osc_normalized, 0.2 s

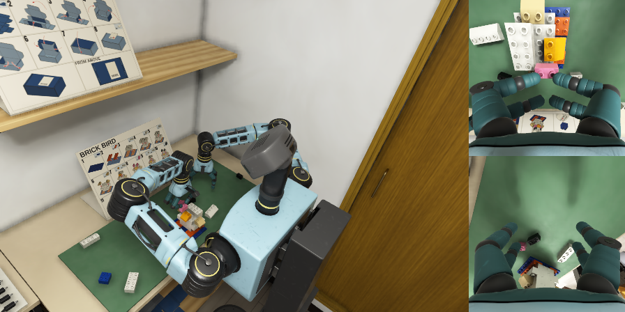R 477 -223 89, 0 0 -100, -80 -60 0, 87, tips 18 -52 132, 19 52 131, -19 52 131, -19 -53 132. L 430 -43 113, 0 -1 -100, 0 100 -1, 14, tips 19 15 109, 19 -16 109, -19 -11 107, -19 11 107. Base. Camera -180 582 1027, 43 -68 -59, -78 -61 14

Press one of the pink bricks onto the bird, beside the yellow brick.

[0.000, 0.000, 0.000, 0.000, 0.000, 0.000, -0.20, 0.000, 0.036, -0.033, 0.000, -0.034, -0.039, 0.000, -0.040, -0.039, 0.000, 0.037, -0.014, -0.011, -0.017, -0.036, 0.000, 0.000, 0.000, 1.00, 0.000, 0.000, 0.000, 0.000, 0.000, 0.000, 0.000, 0.000, 0.000, 0.000, 0.000, 0.000, 0.000, 0.000, 0.000]
